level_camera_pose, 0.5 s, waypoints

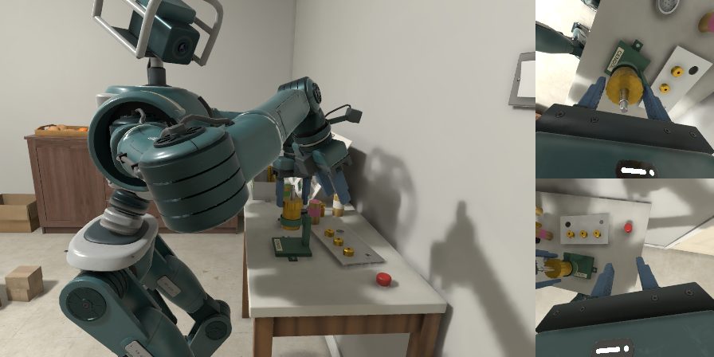R 144 193 614, 44 87 24, 46 1 -89, 40. L 79 287 828, -1 100 -1, 92 1 40, 65. Base. Camera 1208, 1 26 96, 100 -4 0
R536548404544587524546501411040 L520572457499600499592501540065 B500500500

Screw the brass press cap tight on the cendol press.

L520572457499600498563502578065
